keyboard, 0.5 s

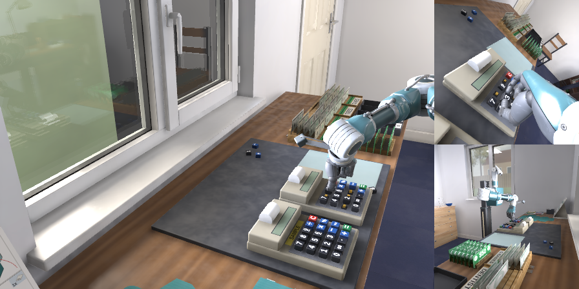R 314 571 951, 0 100 0, 33 0 94, 7, tips 18 31 107, 18 61 109, 6 45 63, -10 43 56, -22 41 51. Base. Camera 1413, -1 42 91, 100 1 0

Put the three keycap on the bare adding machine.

> d48 f18 w15 e7 x7
